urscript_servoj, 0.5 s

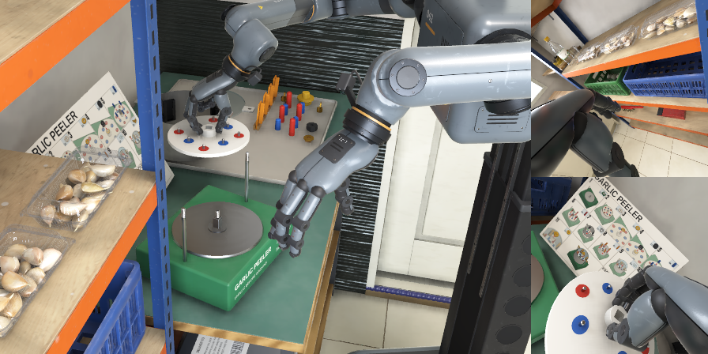R joints 35 63 -37 110 -137 72 -127, 555 -188 193, -1 1 -100, 100 -8 -1, 25, tips 16 25 123, 25 66 124, 6 67 124, -13 42 57. L joints 66 134 -66 123 -88 56 -134, 428 431 384, 0 0 -100, -87 -50 1, 96, tips 17 13 122, 29 -106 123, 6 -107 125, -18 -107 121. Torso joints 742. Base. Camera 593 1201 958, -10 -83 -54, -99 10 3
servoj([0.6172, 1.1048, -0.6450, 1.9263, -2.3862, 1.2548, -2.2192]) # right
rq_move(189) # right
set_thumb([0.016, 0.025, 0.123]) # right
set_index([0.025, 0.066, 0.124]) # right
set_middle([0.006, 0.067, 0.124]) # right
set_ring([-0.013, 0.042, 0.057]) # right
servoj([1.1437, 2.3364, -1.1479, 2.1450, -1.5404, 0.9698, -2.3394]) # left
rq_move(0) # left
set_thumb([0.017, 0.013, 0.122]) # left
set_index([0.029, -0.106, 0.123]) # left
set_middle([0.006, -0.107, 0.125]) # left
set_ring([-0.018, -0.107, 0.121]) # left
set_torso([0.742])
set_base([0.000, 0.000, 0.0000])

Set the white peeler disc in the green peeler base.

servoj([0.9448, 0.6830, -0.7820, 1.6669, -2.5871, 1.5773, -1.9847]) # right
rq_move(229) # right
set_thumb([0.020, 0.058, 0.110]) # right
set_index([0.024, 0.050, 0.119]) # right
set_middle([0.006, 0.049, 0.117]) # right
set_ring([-0.013, 0.041, 0.057]) # right
servoj([1.1443, 2.3398, -1.1505, 2.1460, -1.5376, 0.9672, -2.3424]) # left
set_base([0.000, 0.000, -0.0001])
